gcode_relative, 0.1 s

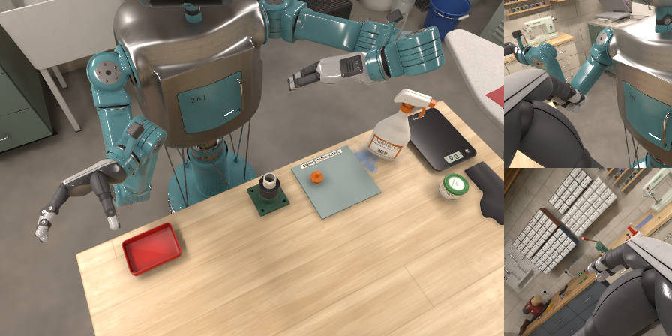R 495 -388 389, 94 -33 2, -33 -94 4, 96, tips 15 -12 123, 21 106 124, 4 106 125. L 394 159 395, -53 2 -85, 21 97 -11, 96, tips 15 12 123, 21 -106 124, 4 -106 125. Base. Camera 834 -242 963, -46 25 -85, 47 88 1

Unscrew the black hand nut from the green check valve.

T2 G91 G1 X1.3 Y-3.9 Z-6.2 A-0.1 B-0.9 C-2.0 S96.0
T2 M100 (thumb) 0.0 -2.4 0.5
T2 M100 (index) 0.0 2.9 0.5
T2 M100 (middle) 0.0 2.9 0.0
